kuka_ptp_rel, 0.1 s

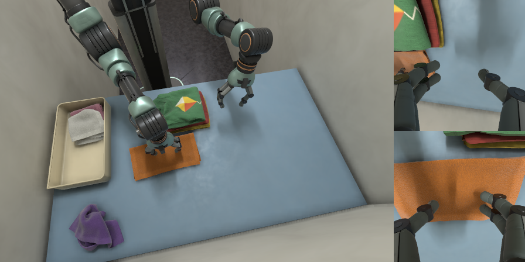R joints 32 -10 56 -8 -88 -73, 580 -148 63, 0 0 -100, 20 98 0, 65, tips 0 -42 146, 12 41 147, -12 41 147. L joints 20 -5 91 9 -100 -108, 555 152 157, 17 -24 -96, 39 91 -16, 61, tips 0 39 146, 12 -38 147, -12 -38 147. Torso joints 800. Base. Camera 834 -139 760, -36 18 -92, 45 89 0

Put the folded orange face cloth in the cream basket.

R: PTP_REL {A1 0.11, A2 0.13, A3 -0.71, A4 0.13, A5 0.60, A6 0.03}
R: GRIP(65.2)
L: PTP_REL {A1 0.01, A2 -0.04, A3 -0.01, A4 -0.05, A5 0.00, A6 0.00}
L: GRIP(60.8)
